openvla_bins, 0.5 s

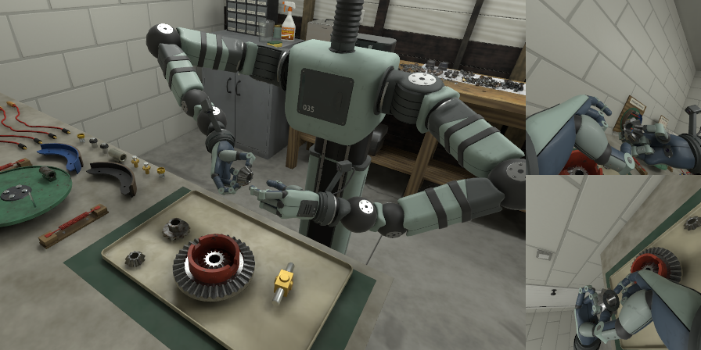R -33 4 644, 78 29 -56, -46 87 -19, 22, tips 13 15 91, 14 63 92, 5 37 55, -8 36 48. L -7 19 630, -84 -33 43, 49 -12 86, 36, tips 13 -6 94, 13 -72 95, 5 -37 61, -8 -34 54. Base. Camera 572, 5 -83 -55

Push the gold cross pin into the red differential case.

128 128 128 128 128 128 23 128 128 128 128 127 127 128 129 127 128 128 128 133 130 125 129 129 127 113 128 128 128 128 127 129 128 128 129 128 128 128 128 128 128
